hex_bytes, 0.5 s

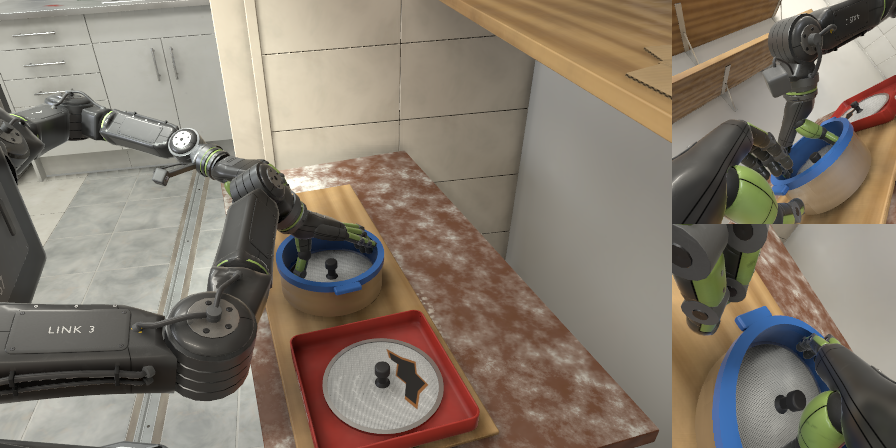R -50 570 748, 6 99 -10, 80 1 60, 96, tips 11 -18 117, 21 130 107, 6 130 109, -11 130 105, -31 125 83. L -151 504 836, 53 77 -35, -63 64 44, 33, tips 15 -22 124, 21 -70 126, 4 -70 125, -13 -72 121, -28 -74 110. Base. Camera 612, -3 54 84, 100 5 0

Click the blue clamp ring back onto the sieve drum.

8057FC7F78008008000008008008008008008007E37FD8077EB80D7F08008008007A77DE733800800800A73800800800800800800800800800800800800800800800800800800
